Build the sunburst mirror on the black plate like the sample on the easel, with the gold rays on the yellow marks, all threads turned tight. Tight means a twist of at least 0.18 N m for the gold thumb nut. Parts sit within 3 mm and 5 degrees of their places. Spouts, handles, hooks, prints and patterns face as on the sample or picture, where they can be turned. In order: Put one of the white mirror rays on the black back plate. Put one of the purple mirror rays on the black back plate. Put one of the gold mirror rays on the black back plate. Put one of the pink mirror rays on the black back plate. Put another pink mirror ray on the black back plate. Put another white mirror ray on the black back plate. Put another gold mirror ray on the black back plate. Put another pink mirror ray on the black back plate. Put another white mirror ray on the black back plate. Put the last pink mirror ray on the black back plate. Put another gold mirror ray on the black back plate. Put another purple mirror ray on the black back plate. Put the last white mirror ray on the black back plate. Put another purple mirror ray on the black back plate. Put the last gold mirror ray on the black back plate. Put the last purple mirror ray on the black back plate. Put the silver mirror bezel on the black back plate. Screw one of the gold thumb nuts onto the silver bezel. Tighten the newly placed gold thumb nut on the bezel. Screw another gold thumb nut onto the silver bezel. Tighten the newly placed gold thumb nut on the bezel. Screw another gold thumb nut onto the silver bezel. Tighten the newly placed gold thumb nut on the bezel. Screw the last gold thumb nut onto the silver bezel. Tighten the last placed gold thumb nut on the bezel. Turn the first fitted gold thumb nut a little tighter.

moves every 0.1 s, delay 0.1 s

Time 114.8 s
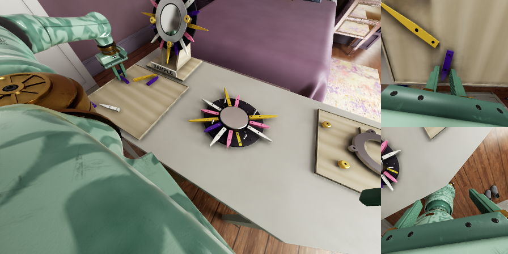C557 R571552246500600500567500426110e613517190 L414611397500600500432500426024e399535329 E548557

hold
L500500500
L500500500500500500476
hold
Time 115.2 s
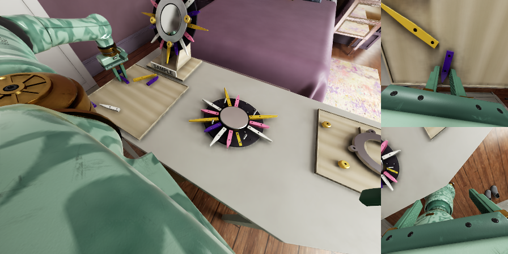C557 R571552246500600500567500426110e613517191 L414612397500600500432500426013e399535329 E548557

hold
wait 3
L500494500
L501486499
L506475497500501500500
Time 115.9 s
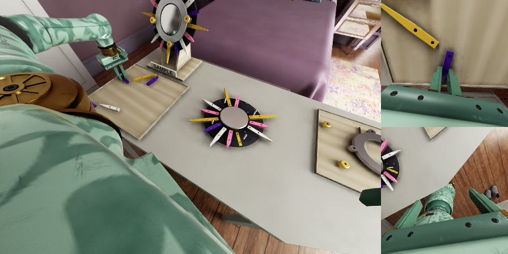C557 R571552246500600500567500426110e613517190 L414610397500600500432500426013e398535328 E548557

L513468495500502500500
L526472491500503500500
L538481487499504500500e500501500
L547490484499504500500e504504505
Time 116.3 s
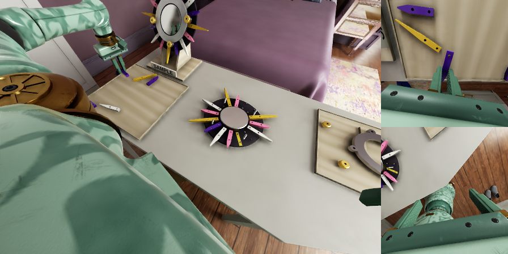C557 R571552246500600500567500426110e613517191 L423598394500600501430500429013e397534327 E548557

L554497482500504500500
L557500480500505500500
L557501480499505499500
L557500481499505499500
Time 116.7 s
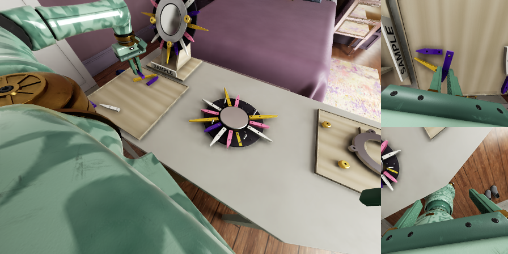C557 R571552246500600500567500426110e613517191 L446597386499600501425500434013e401535332 E548557

L557500481499505500500
L557500481500504500500
L556500480500504499500
L556500480500505499500
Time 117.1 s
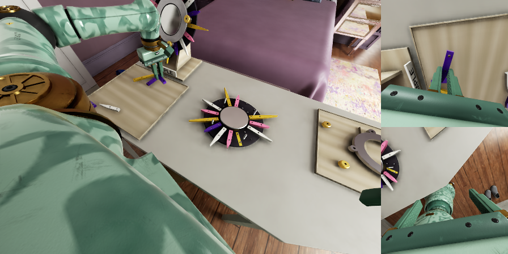C557 R571552246500600500567500426110e613517191 L471597378499600500421499439013e412536340 E548557

L556500480500505499500
L557500481500505500500e541502520
L557499481500505500500e544500518
L556499481500504499500e546501515
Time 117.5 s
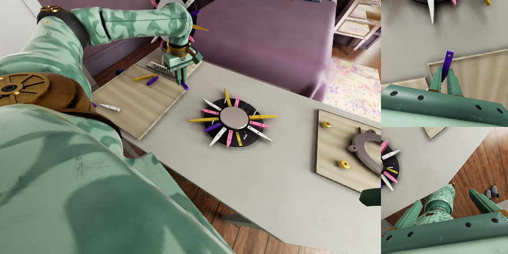C557 R571552246500600500567500426110e613517190 L496597369499600500416499445013e430538349 E548557

L555501480500504499500
L553504481500505499500
L549506483500505499500
L538507486500504499500
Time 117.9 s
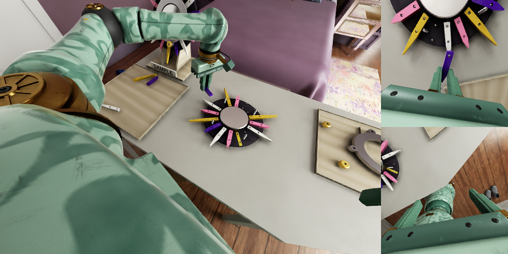C557 R571552246500600500567500426110e613517191 L520598361499600500413499451013e451540353 E548557

L527508490500503499500
L515507495500502499500
L506504498
L502501499500501500500
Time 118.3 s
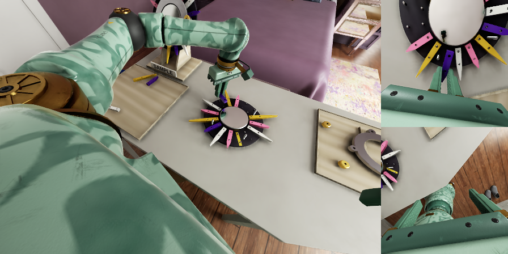C557 R571552246500600500567500426110e613517190 L531602358500600500411500455013e459541353 E548557

hold
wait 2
L499499500
hold
L499501500
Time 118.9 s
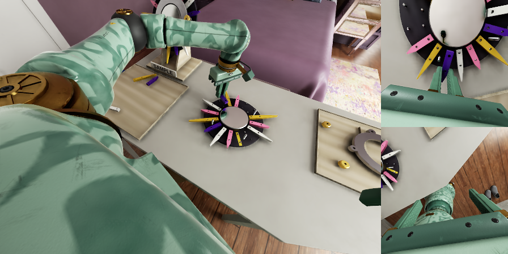C557 R571552246500600500567500426110e613517190 L531602358500600500411500455013e459541353 E548557

L499504501500499499500
L499508501
L499510500
L500511499
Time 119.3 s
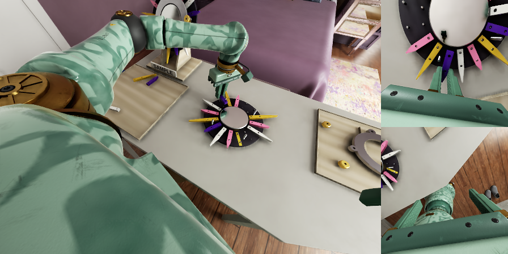C557 R571552246500600500567500426110e613517190 L531605358500600500411500455013e459543353 E548557

L500510500
L499509500
L499507500
L499505500
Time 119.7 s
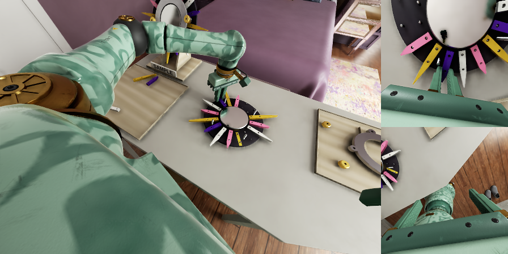C557 R571552246500600500567500426110e613517191 L531609358500600500411500455013e459545353 E548557

L500504500
hold
L499501500
hold
